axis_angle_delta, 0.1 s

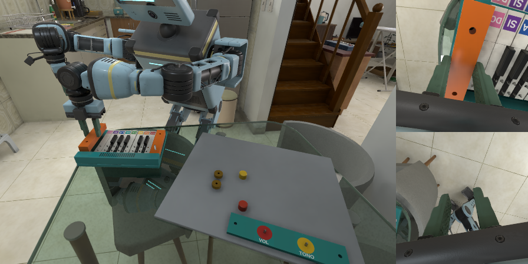R 419 -352 136, -1 0 -100, -47 -88 0, 32. L 536 -103 66, 1 0 -100, -41 91 -1, 31. Base. Camera 940 481 479, -77 -33 -55, -41 91 2

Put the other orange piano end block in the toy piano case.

right position: 0.0 0.0 0.0
left position: 0.0 0.0 -1.4; rotation: -0.85 -0.20 -0.48 0.1; gripper: 2.1
base: 0.0 0.0 0.0
